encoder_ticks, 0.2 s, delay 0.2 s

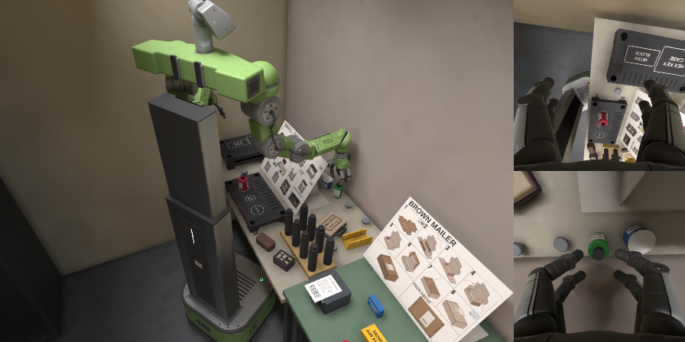R joints 17 9 36 39 27 -95 -48, 549 -349 845, 7 -4 -100, 51 86 0, 45, tips 19 -30 147, 18 31 147, -18 30 146, -18 -30 147. L joints 30 -35 86 64 116 152 -119, 385 371 1050, 0 0 -100, 91 -43 0, 126, tips 18 74 147, 18 -74 147, -18 -74 147, -18 74 147. Torso joints 839. Base. Camera -826 -866 2022, 62 48 -62, 59 -81 -3
2246,2155,2453,2490,2359,972,1497,45,19,-30,147,18,31,147,-18,30,146,-18,-30,147,2389,1650,3021,2775,3371,3782,695,126,18,74,147,18,-74,147,-18,-74,147,-18,74,147,839,0,0,2048

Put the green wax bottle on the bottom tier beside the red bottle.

2247,2171,2435,2455,2339,1019,1477,46,19,-31,147,18,31,147,-18,31,147,-18,-31,147,2389,1654,3006,2783,3379,3773,703,126,18,74,147,18,-74,147,-18,-74,147,-18,74,147,843,0,0,2048
